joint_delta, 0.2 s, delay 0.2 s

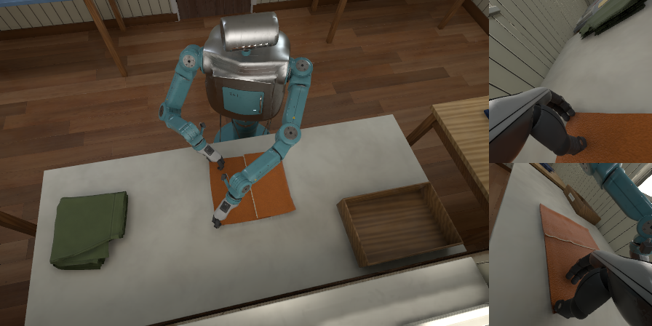R joints 37 25 -30 120 -128 87 166, 450 -87 20, 1 3 -100, 44 90 3, 43, tips 15 18 124, 21 76 125, 4 76 125. L joints 88 2 -82 43 63 -47 19, 706 -6 20, 3 -2 -100, -89 46 -3, 44, tips 15 -18 124, 21 -76 125, 4 -77 125. Torso joints 217. Base. Camera 1022 107 1208, -45 -4 -89, -15 99 3

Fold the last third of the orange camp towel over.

R493501499494496489492499t501503500i500498500m500499500 L494494501487500508493499t500497500i500502500m500501500 B500500500
